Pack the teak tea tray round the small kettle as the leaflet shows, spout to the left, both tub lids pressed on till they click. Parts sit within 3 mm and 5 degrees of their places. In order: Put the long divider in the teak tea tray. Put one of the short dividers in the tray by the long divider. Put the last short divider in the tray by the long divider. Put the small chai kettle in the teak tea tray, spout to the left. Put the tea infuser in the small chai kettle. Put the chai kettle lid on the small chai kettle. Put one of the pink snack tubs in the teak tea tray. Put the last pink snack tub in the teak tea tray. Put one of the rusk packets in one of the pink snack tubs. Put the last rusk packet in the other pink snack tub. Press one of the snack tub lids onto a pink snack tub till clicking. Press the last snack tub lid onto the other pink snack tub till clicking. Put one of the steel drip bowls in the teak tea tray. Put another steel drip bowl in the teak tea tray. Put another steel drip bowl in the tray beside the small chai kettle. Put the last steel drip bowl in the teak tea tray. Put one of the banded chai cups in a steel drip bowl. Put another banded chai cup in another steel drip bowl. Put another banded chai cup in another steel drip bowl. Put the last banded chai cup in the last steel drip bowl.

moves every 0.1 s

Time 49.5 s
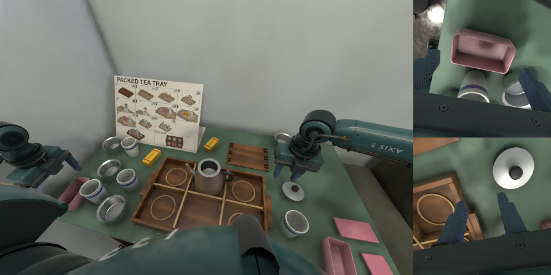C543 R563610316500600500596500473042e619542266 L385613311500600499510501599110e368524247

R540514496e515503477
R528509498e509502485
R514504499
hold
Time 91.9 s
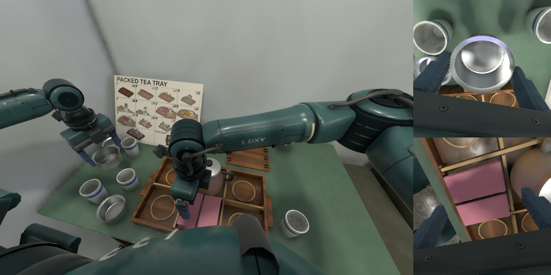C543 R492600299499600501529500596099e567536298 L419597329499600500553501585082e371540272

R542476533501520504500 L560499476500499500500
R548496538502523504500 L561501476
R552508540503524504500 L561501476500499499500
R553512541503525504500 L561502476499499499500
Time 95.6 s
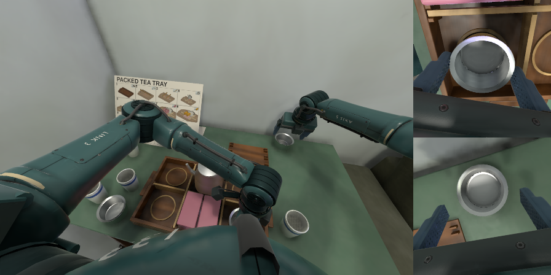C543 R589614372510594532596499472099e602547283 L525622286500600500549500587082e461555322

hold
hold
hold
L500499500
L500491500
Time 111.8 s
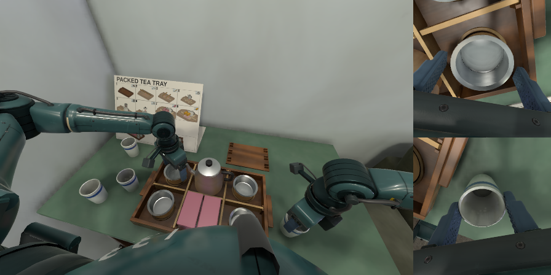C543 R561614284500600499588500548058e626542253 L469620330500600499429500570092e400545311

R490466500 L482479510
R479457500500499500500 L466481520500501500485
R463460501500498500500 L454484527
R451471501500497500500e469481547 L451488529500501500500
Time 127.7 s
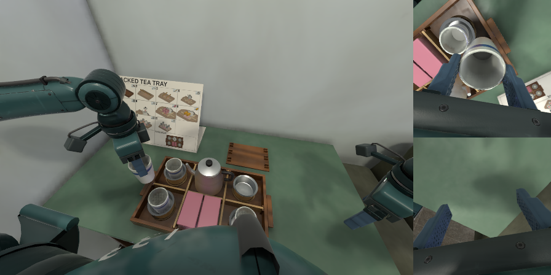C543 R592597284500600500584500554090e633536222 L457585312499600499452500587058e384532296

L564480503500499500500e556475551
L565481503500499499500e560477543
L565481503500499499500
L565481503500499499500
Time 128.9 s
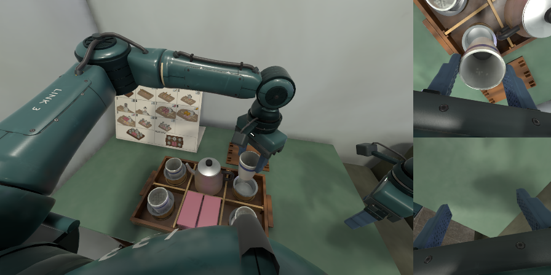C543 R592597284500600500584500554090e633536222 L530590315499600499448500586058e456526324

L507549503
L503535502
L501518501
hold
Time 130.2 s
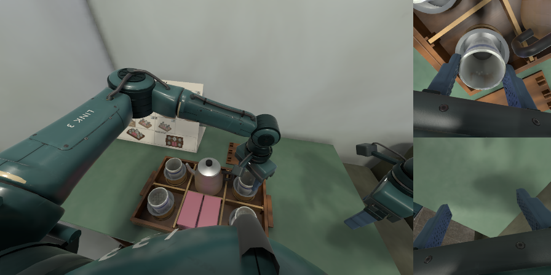C543 R592597284500600500584500554090e633536222 L533614315500600499449500586058e461538324

hold
L500501500500500500511
hold
hold
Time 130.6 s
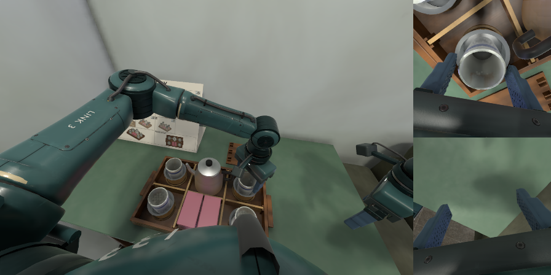C543 R592597284500600500584500554090e633536222 L533614315500600499449500586069e461539324

hold
L500498500
L500489500
L497477500
L484466503e481478502
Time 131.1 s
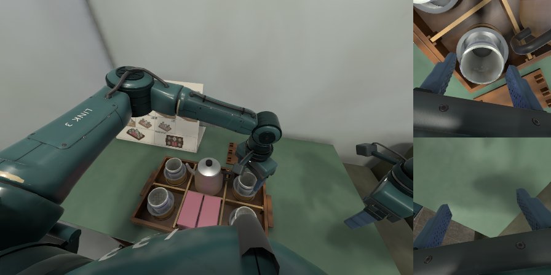C543 R592597284500600500584500554090e633536222 L532610315500600499449500586069e460536324

L470460508501501500522e468472502
L456462512
L448469513
L443481515
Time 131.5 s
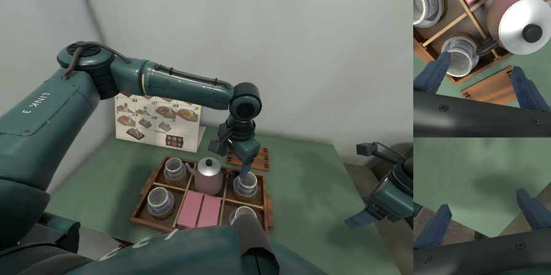C543 R592597284500600500584500554090e633536222 L516594320500600500449500586088e442527325

L441491515e440495491
L439498516e441499487
L439500516e441502482
L438503516e444506478
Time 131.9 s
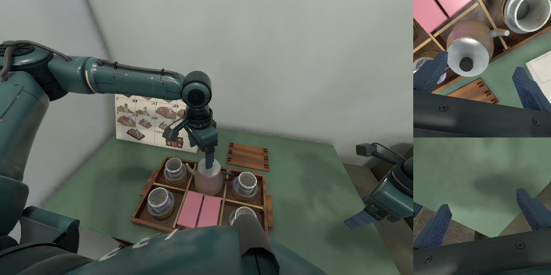C543 R592597284500600500584500554090e633536222 L491592326500600500449500586091e417527319

L439505515e447506474
L439505515
L439506516
L439506516
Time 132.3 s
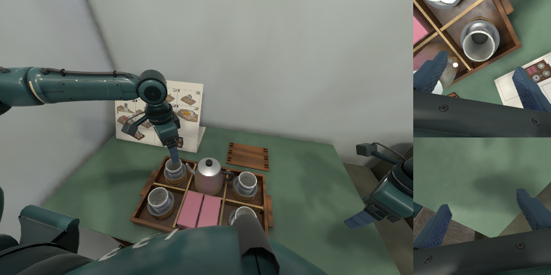C543 R592597284500600500584500554090e633536222 L466594332500600500449500586091e395530307

L439506516
L441505515
L446505514
L458503511
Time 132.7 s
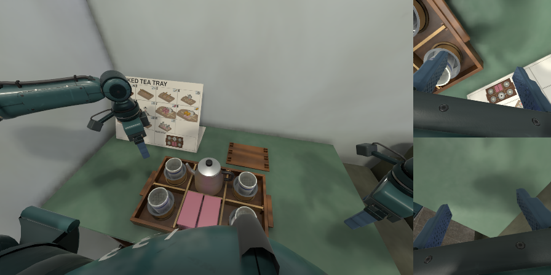C543 R592597284500600500584500554090e633536222 L441597339500600499449501586091e382535293

L471502507501499500500
L485501504
hold
hold
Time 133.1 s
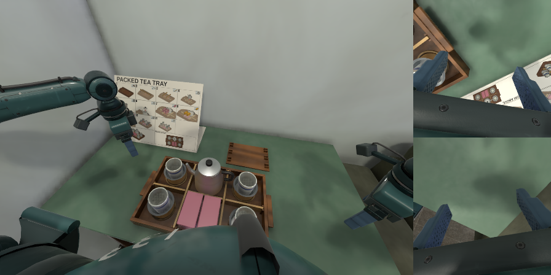C543 R592597284500600500584500554090e633536222 L433597341500600500449500586091e379536289

hold
hold
hold
hold
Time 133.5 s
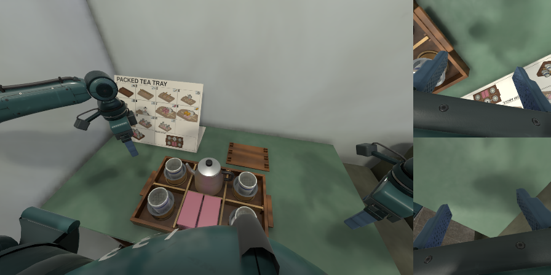C543 R592597284500600500584500554090e633536222 L433597341500600500449500586091e379536289

hold
hold
hold
hold
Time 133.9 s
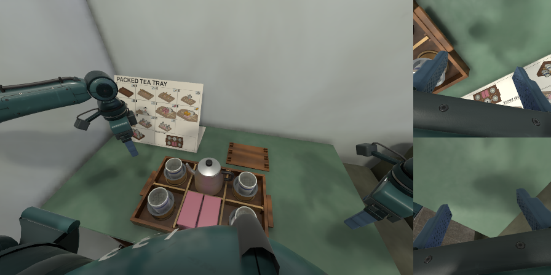C543 R592597284500600500584500554090e633536222 L433597341500600500449500586091e379536289

done
